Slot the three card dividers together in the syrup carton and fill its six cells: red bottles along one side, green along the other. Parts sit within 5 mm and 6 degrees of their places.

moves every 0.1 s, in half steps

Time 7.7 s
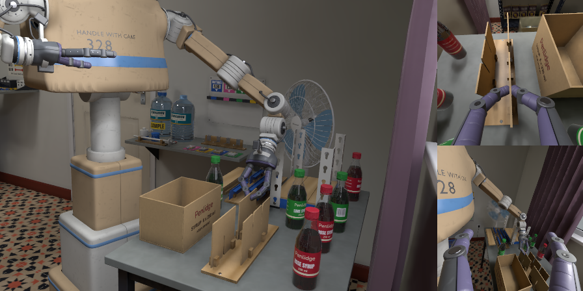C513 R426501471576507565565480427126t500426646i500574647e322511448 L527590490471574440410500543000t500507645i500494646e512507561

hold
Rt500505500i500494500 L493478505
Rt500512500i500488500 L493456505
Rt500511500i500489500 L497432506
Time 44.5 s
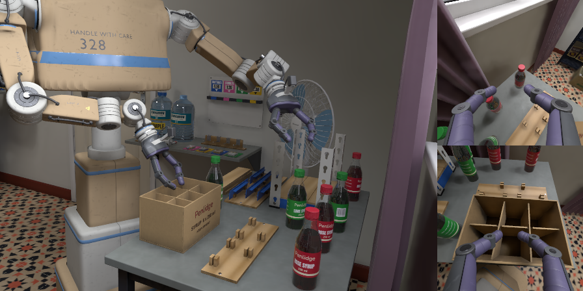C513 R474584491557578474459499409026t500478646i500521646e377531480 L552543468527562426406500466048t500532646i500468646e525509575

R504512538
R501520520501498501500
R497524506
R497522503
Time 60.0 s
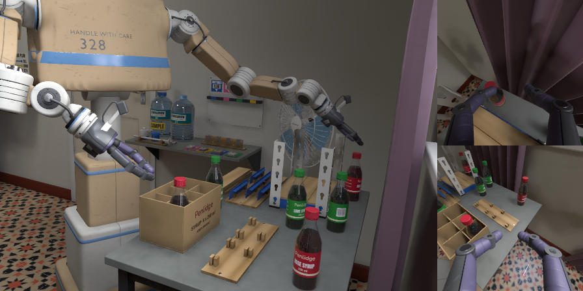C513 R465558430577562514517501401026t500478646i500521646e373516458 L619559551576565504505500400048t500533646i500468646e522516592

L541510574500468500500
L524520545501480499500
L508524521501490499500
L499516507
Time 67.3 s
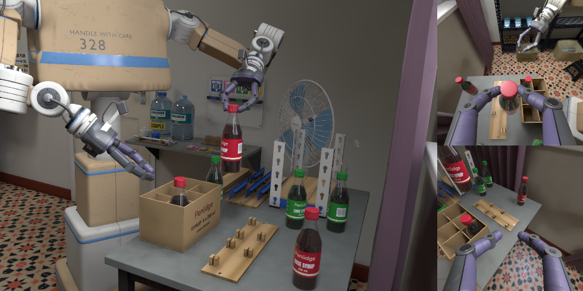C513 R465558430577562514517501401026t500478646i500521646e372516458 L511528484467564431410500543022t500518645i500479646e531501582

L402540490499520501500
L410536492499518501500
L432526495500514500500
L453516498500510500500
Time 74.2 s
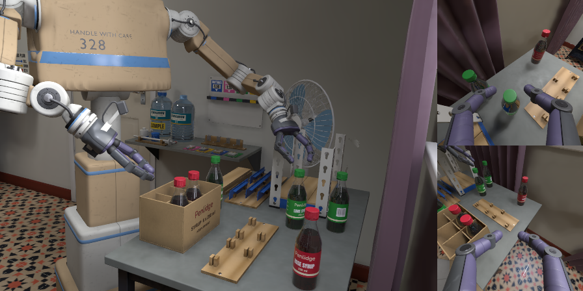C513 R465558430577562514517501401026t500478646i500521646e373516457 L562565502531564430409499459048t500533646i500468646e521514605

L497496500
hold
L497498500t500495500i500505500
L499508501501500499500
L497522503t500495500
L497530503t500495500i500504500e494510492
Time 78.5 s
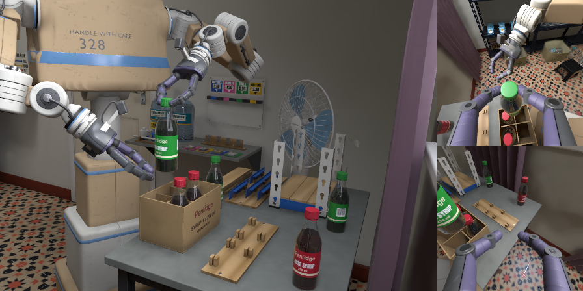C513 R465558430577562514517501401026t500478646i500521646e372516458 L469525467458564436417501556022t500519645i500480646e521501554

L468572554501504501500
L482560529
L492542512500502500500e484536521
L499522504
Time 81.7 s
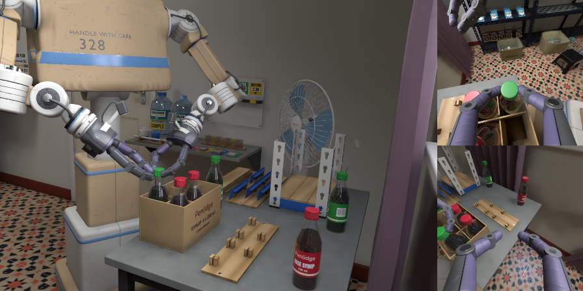C513 R465558430577562514517501401026t500478646i500521646e373516458 L464572474455565438419499559022t500519645i500480646e509525571

L499516501
hold
L499500504
hold
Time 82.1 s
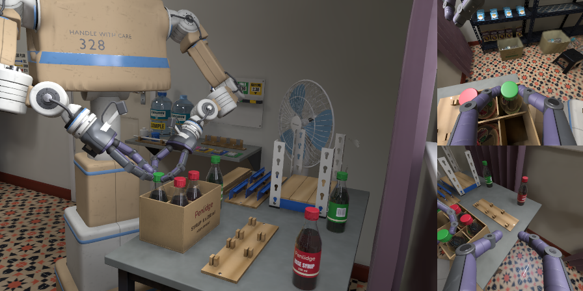C513 R465558430577562514517501401026t500478646i500521646e373516458 L464574474455565438419500559022t500519645i500480646e508526571

hold
Lt500485494i500523490
L499496501t500495499i500508498
L499488501t500501500i500499500
L501476501t500503500i500497500
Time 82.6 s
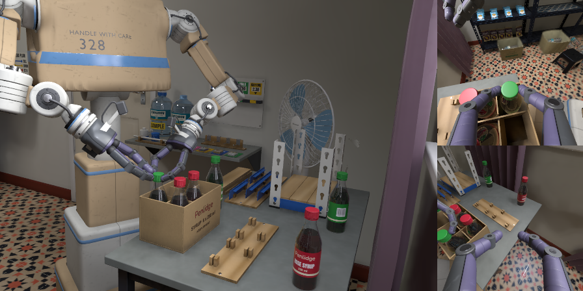C513 R465558430577562514517501401026t500478646i500521646e373516458 L464573474455565438419500559026t500521646i500478646e508526571

L511454499499494501500t500504500i500496500
L524446500500488500500t500511500i500489500
L548462497500478500500t500510500i500491500
L572484495500468500500i500494500e517492523
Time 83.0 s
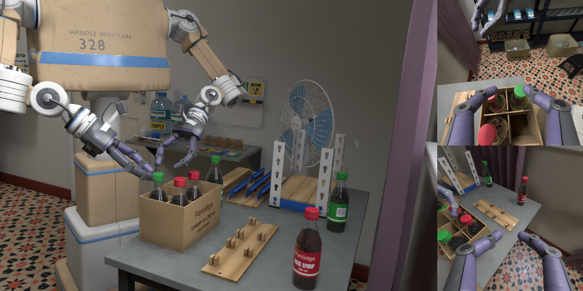C513 R465558430577562514517501401026t500478646i500521646e373516458 L472565473463565433412499548046t500532646i500470646e512524573

L582496495500462500500t500502500e513496528
L582498495500460500500e507500525
L582498493499460499500
L580498491499462499500
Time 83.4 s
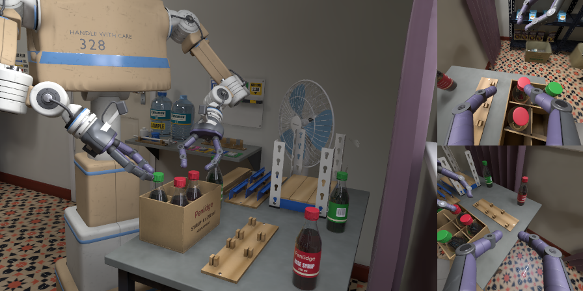C513 R465558430577562514517501401026t500478646i500521646e373516458 L491565471483564425402500521047t500533646i500469646e513524579

L583498494500460500500
L582496495500460500500
L581496497500460497500
L579498498500460497500
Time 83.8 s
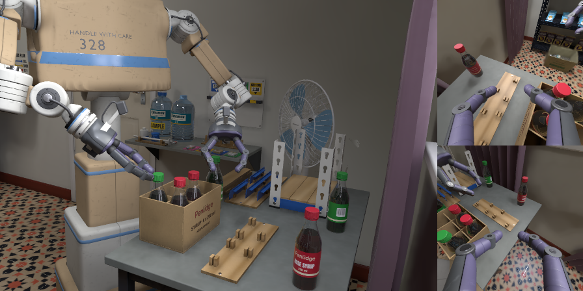C513 R465558430577562514517501401026t500478646i500521646e373516457 L509565470506565424400500492047t500533646i500469646e513524581

L579496501499460499500e500500497
L578496506500460500500
L576496509500462500500
L577498513499460499500
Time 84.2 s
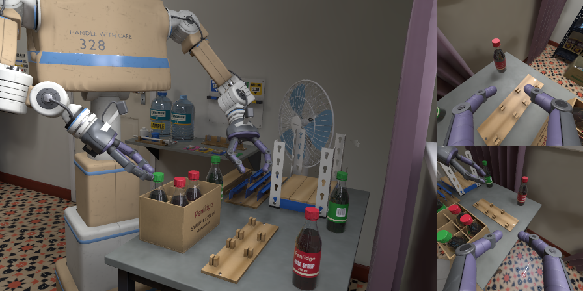C513 R465558430577562514517501401026t500478646i500521646e373516458 L527565471527565429407499464047t500533646i500469646e513524581

L575496516500462497500
L576496520501460499500
L575496521500462500500e504492487
L575496524499460499500e508490485
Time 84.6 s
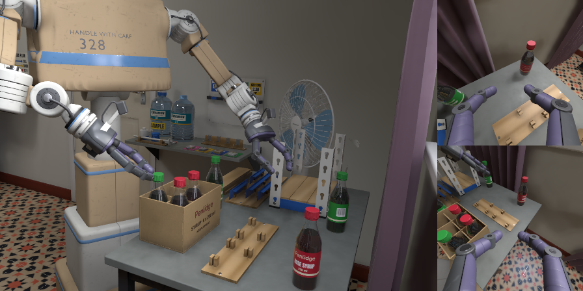C513 R465558430577562514517501401026t500478646i500521646e373516458 L545565476546565439421499439047t500533646i500469646e513524580

L574496528500460497500e503496484
L573496533501462499500e493504481
L571496534501462499500
L570498536500462497500
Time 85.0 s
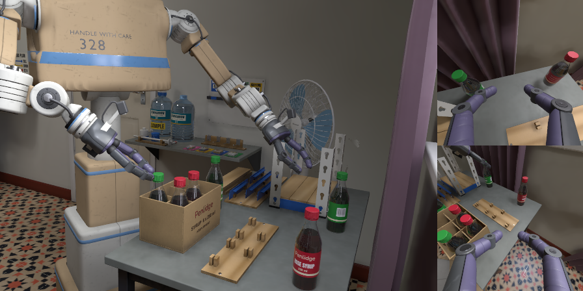C513 R465558430577562514517501401026t500478646i500521646e373516458 L561565483562565455441500419047t500533646i500469646e512524577

L574496540499460499500
L572496540500460500500
L571496537501460499500
L571496537501462499500
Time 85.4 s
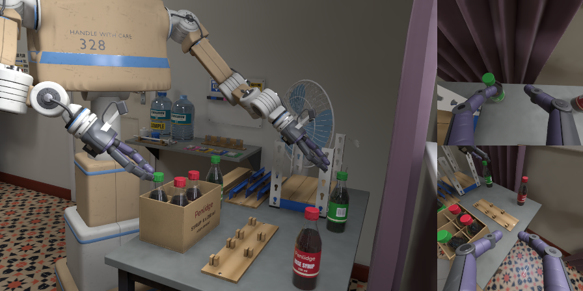C513 R465558430577562514517501401026t500478646i500521646e373516458 L578565492572565475467500406047t500533646i500469646e514522572

L567496536500464500500
L560496535499468499500
L545494527500474497500
L529494518501482499500
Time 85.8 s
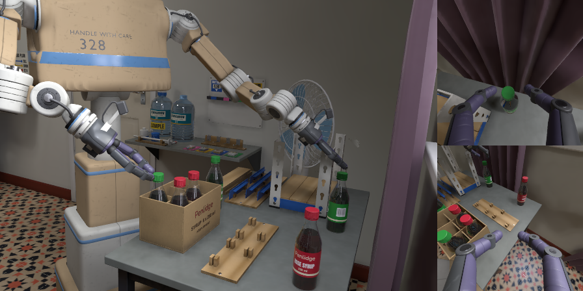C513 R465558430577562514517501401026t500478646i500521646e372516458 L591565498576564491488500401047t500533646i500469646e515518564

L513496509
hold
hold
hold
hold
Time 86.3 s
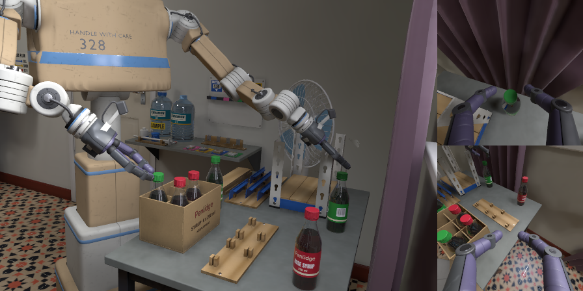C513 R465558430577562514517501401026t500478646i500521646e372516458 L592565499576564493491500400047t500533646i500469646e515517562

L496508502t500495500i500504500
L495520503
L495530503t500495500i500504500
L495534503t500495500i500504500e479504473
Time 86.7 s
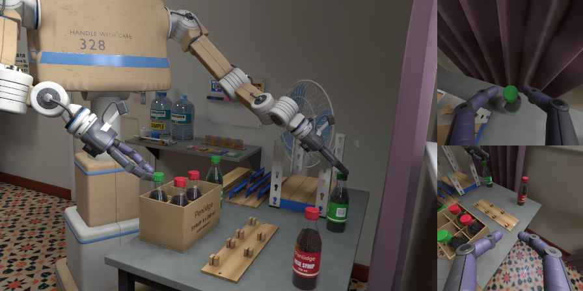C513 R465558430577562514517501401026t500478646i500521646e372516458 L592570499576564493491500400038t500527646i500473646e513517561

L496528502t500495500i500504500
L493520502t500495500i500504500
L496508502t500495500i500504500
L497500503t500495500i500504500
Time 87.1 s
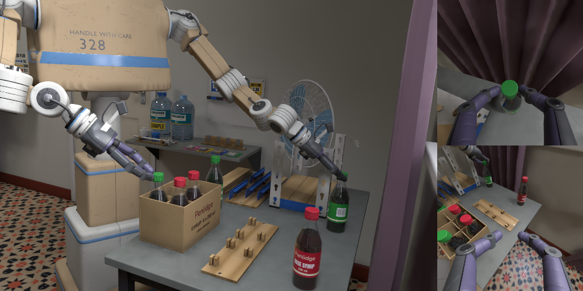C513 R465558430577562514517501401026t500478646i500521646e372516458 L591575499576564493490500400027t500521646i500477646e510518558

Lt500501500i500504500
Lt500497499i500505499
Lt500488495i500516494
Lt500479492i500526489
L497496503t500478491i500529487
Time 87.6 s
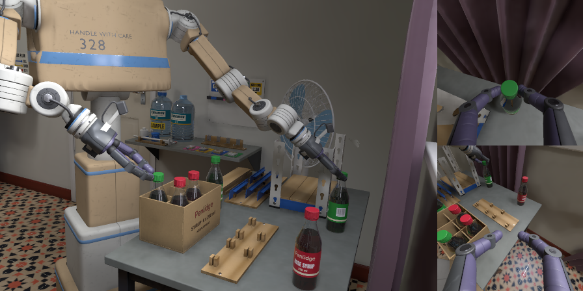C513 R465558430577562514517501401026t500478646i500521646e372516458 L591575499576564493490500400023t500519645i500479646e510518557

Li500529487e507492495
Le514486502
Le517484502
R494496497500502500500t500489500i500511500 L497486503i500530486
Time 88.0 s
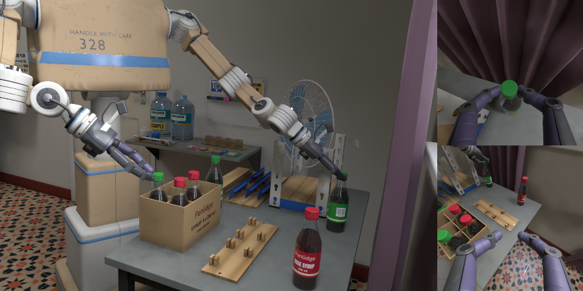C513 R465558430577562514517501401026t500478646i500521646e372516458 L591575499576564493490500400023t500519645i500479646e513516559

R487496488500508500500 L497470503
R474496475500516500500 L497446503
R461498463499524499500i500504500 L494424500
R453498453499530499500 L484416497499506499500
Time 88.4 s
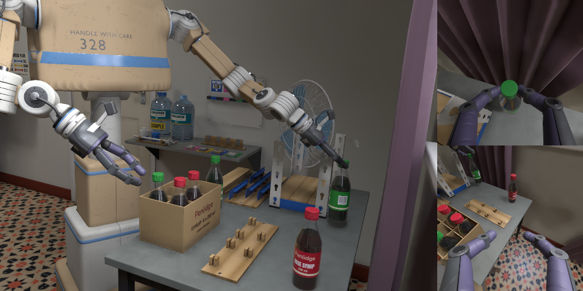C513 R460558422579562502503501400047t500468646i500532646e368520459 L591563499576564492490500401023t500519645i500479646e516516564

R450496445500536500500 L462422485499516499500e517496532
R450496442500536500500 L443440476500528500500e509504532
R451498443500536500500 L436460470500534500500e497514527
R451498440500536500500 L430472467500538500500e490520523
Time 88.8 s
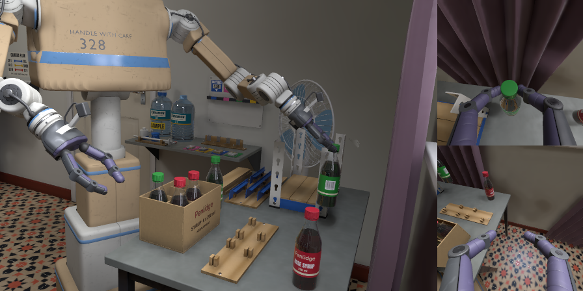C513 R450558409576562482476501403048t500468646i500532646e361524462 L579553493573564476469500405023t500519645i500479646e518517572

R451498440497536500500 L427478467500538500500e487520518
R450496442497538500500 L427478467500538500500e484520512
R450496442500538500500 L426478466499540501500e478524507
R453496445500534500500 L429478466499538501500
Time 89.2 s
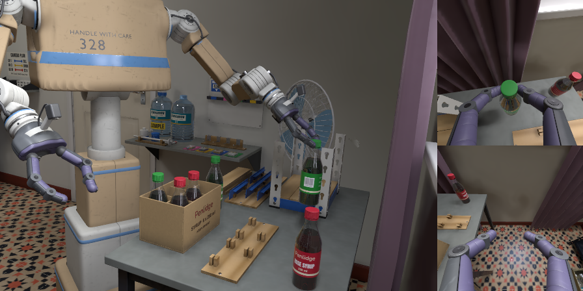C513 R439557395569562462451501413048t500468646i500532646e356527464 L564549485563564457444500417023t500519645i500479646e515522576

R457498449497532500500 L429478466500538500500
R463498454497528500500 L429478466500538500500
R473496468500522500500 L429476466499540501500
R483496483500514500500 L430476467499538501500e466518469
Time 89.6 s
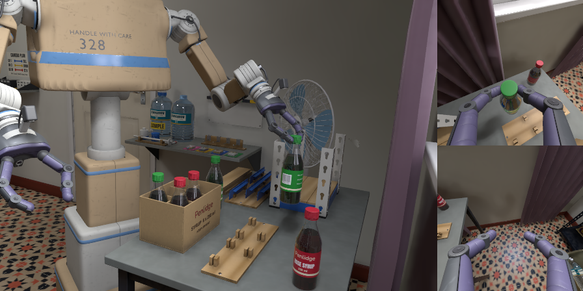C513 R432558386561562450436501423048t500468646i500532646e355528465 L549545477548564440423499437023t500519645i500479646e507528574

R491496495 L430478467500538500500
L429476466500538500500
L430478467499538501500
L429478466500540500500e480490447
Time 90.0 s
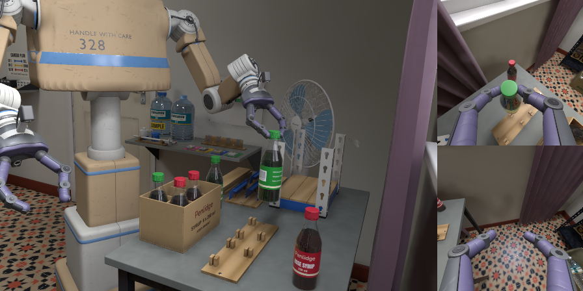C513 R432558386560562449435500424048t500468646i500532646e355528465 L535541470532564430410499457023t500519645i500479646e499530566

L429476466501540501500e493482448
L429476466501540501500
L431478466500538500500
L431476466499538501500
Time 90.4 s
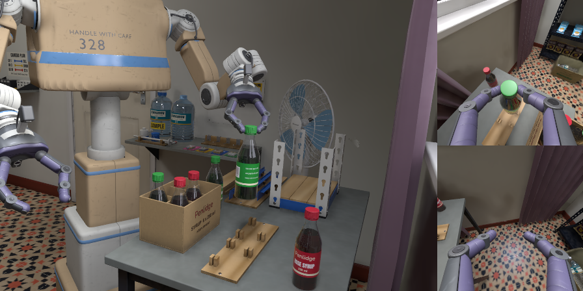C513 R432558386560562449435500424048t500468646i500532646e355528465 L520537462511564424401500485023t500519645i500479646e498526556

L431474466499540501500e519464461
L431476466501540501500e534456468
L433478467501538501500e538452472
L433476467500538500500e535450473
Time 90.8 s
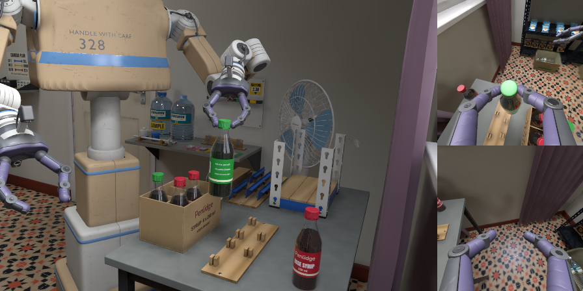C513 R432558385560562449435500424048t500468646i500532646e354528466 L503533452486564425401499517023t500519645i500479646e503518549

L432476468499538501500e528446469
L434476468499538501500e522444466
L439478469499536501500e519440464
L450482474500528500500e514442467
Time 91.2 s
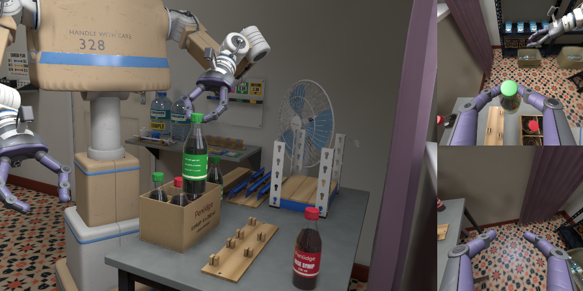C513 R432558386560562449435500424048t500468646i500532646e354528466 L490529446468564430409499540023t500519645i500479646e507507542

R500496503 L464484481500522500500e507450471
L480488490499514501500e502468480
L490492499
hold
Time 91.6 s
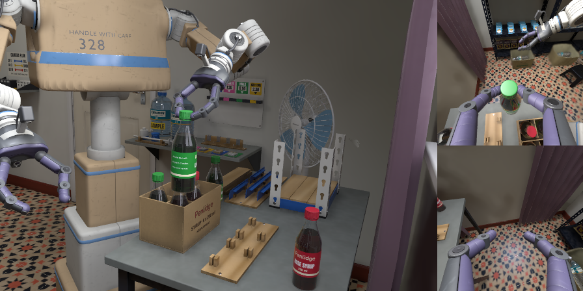C513 R432558385560562449435500424048t500468646i500532646e354528466 L484528442460564434414498551023t500519645i500479646e508501538

hold
hold
L500496503
hold
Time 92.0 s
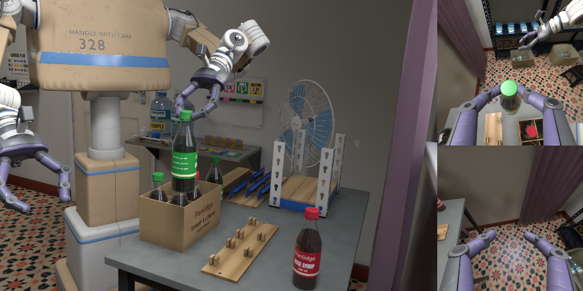C513 R432558385560562449435500424048t500468646i500532646e354528466 L484528442460564434414498550023t500519645i500479646e508501538

R502496504
hold
hold
hold
